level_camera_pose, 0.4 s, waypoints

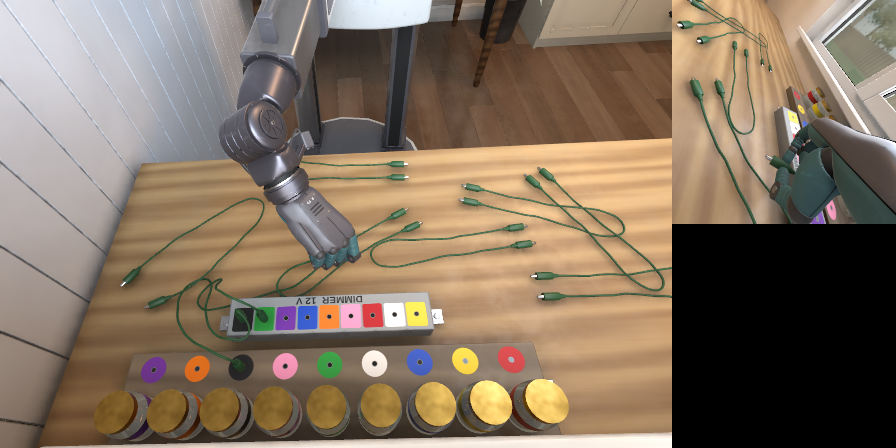R -37 528 287, -6 99 -16, 82 -4 -57, 0, tips 18 37 104, 20 58 104, 7 32 71, -8 28 65, -17 31 56. Base. Camera 582, -4 83 56, 100 5 0
R491632322494599484582496443000t500500500i500500500m500500500r500500500l500500500 B500500500

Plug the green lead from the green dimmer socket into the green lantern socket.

R490628305481589460586496450000t502515489i503486490m500501498r500501498
